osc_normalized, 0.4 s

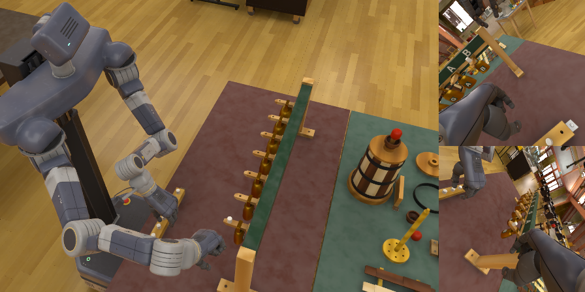R 639 -301 305, 34 1 -94, -3 100 0, 18, tips 15 24 125, 15 70 125, 6 43 74, -10 40 66, -22 39 60. L 423 -176 163, 0 0 -100, -99 13 0, 16, tips 15 -25 124, 15 -68 126, 6 -44 75, -10 -40 66, -22 -39 60. Base. Camera 815 -703 1256, -24 62 -75, 93 36 0

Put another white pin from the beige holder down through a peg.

[0.000, 0.000, 0.000, 0.000, 0.000, 0.000, 0.63, 0.000, 0.000, 0.000, 0.000, 0.000, 0.000, 0.000, 0.000, 0.000, 0.000, 0.000, 0.000, 0.000, 0.000, 0.000, -0.321, -0.033, -0.247, -0.006, -0.011, 0.173, 0.67, 0.000, 0.000, 0.000, 0.000, 0.000, 0.000, 0.000, 0.000, 0.000, 0.000, 0.000, 0.000, 0.000, 0.000, 0.000, 0.000, 0.000, 0.000]
